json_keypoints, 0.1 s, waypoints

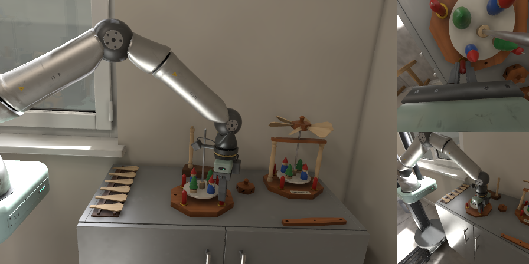R 648 143 51, 0 -1 -100, 26 97 0, 13. Camera 522 -693 492, 5 96 -29, 100 -4 5
{"arm": {"points": [648.2, 143.3, 170.7, 644.2, 126.8, 50.7, 652.6, 158.6, 50.6]}}

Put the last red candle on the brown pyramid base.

{"arm": {"points": [648.0, 143.3, 168.1, 645.7, 133.0, 48.2, 650.8, 152.4, 48.1]}}
